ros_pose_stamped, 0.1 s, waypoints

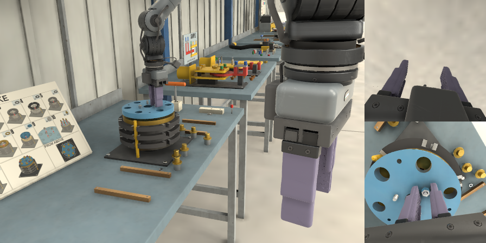R 29 -626 185, 0 0 -100, 24 97 0, 22. L 600 129 332, 0 0 -100, -100 -9 0, 64. Base. Camera 927 234 523, -73 -60 -32, -63 78 -3
right_pose: {position: {x: 0.0291, y: -0.6263, z: 0.1846}, orientation: {x: -0.123, y: -0.992, z: 0.002, w: 0.001}}
right_gripper: {position: 0.0216}
left_pose: {position: {x: 0.5998, y: 0.1290, z: 0.3323}, orientation: {x: -0.738, y: 0.675, z: -0.002, w: 0.000}}
left_gripper: {position: 0.0640}
base: {forward: 0.0000, left: 0.0000, turn_left: 0.000}

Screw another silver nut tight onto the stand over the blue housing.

right_pose: {position: {x: 0.0290, y: -0.6257, z: 0.1843}, orientation: {x: 0.001, y: -1.000, z: 0.003, w: 0.000}}
left_pose: {position: {x: 0.5996, y: 0.1293, z: 0.3318}, orientation: {x: -0.737, y: 0.676, z: -0.004, w: -0.002}}
base: {forward: -0.0004, left: -0.0001, turn_left: 0.000}
